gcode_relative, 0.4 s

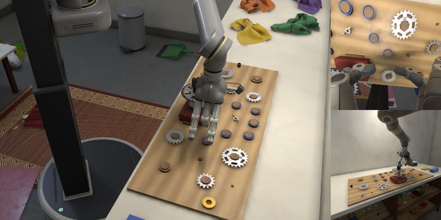R 419 -416 123, 0 1 -100, -55 -83 0, 43, tips 0 -36 159, 30 123 159, 0 30 160, -30 123 159. Base. Camera 22 -1268 924, 21 74 -64, 96 -28 -1

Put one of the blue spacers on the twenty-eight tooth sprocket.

G91 G1 X-0.6 Y-7.7 Z-37.3 A0.0 B0.0 C0.0 S38.5
M100 (thumb) 0.0 1.2 -2.4
M100 (index) 0.0 0.9 -0.9
M100 (middle) 0.0 3.1 1.7
M100 (ring) 0.0 0.9 -0.2
